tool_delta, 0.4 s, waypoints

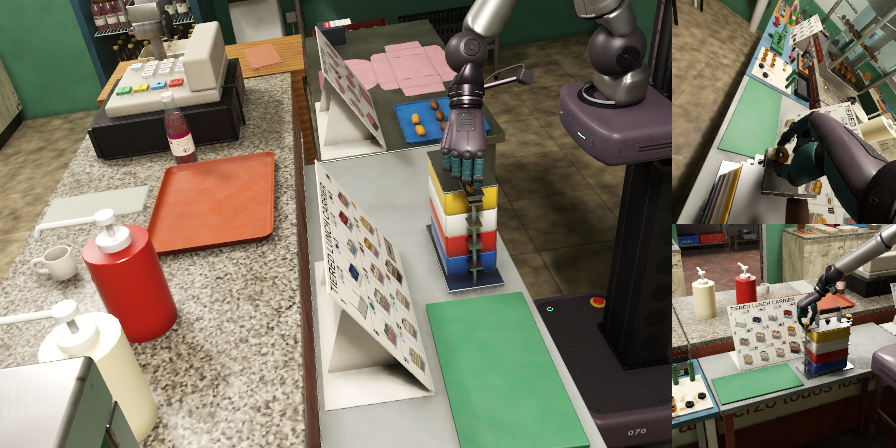R 175 621 988, 0 100 0, -20 0 -98, 10, tips 10 28 124, 20 63 125, 7 43 71, -10 40 64, -21 40 57. Base. Camera 872, -7 56 82, 99 13 0

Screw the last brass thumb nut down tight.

R500500500500500500503t507496500i495504500m500500499r500500500l500500500 B500500500
